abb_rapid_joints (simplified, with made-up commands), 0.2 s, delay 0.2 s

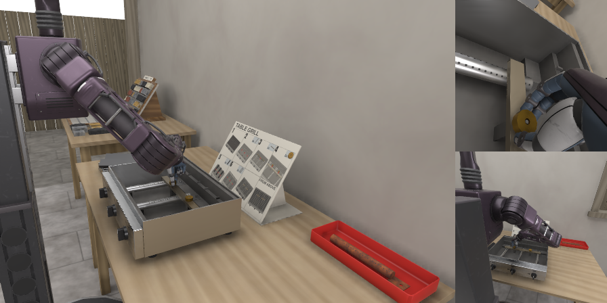R joints 37 42 -75 110 43 -46 7, 390 -37 63, 0 0 -100, 50 87 0, 18, tips 11 24 104, 20 55 104, 6 54 105, -8 34 50, -18 33 45. Torso joints 782. Base. Camera 4 -1068 537, 49 82 -31, 86 -51 3
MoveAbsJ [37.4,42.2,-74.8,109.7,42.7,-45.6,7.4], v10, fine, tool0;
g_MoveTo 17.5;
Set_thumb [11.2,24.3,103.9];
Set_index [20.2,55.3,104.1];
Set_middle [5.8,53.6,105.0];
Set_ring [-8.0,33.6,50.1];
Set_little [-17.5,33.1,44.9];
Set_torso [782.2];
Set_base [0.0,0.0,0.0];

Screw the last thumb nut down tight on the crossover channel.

MoveAbsJ [30.2,40.3,-68.8,113.4,27.6,-53.0,25.1], v150, fine, tool0;
g_MoveTo 2.8;
Set_thumb [15.9,50.7,92.5];
Set_index [18.7,45.9,101.2];
Set_middle [4.7,38.9,98.6];
Set_ring [-8.0,34.6,48.1];
Set_little [-17.7,34.1,43.0];
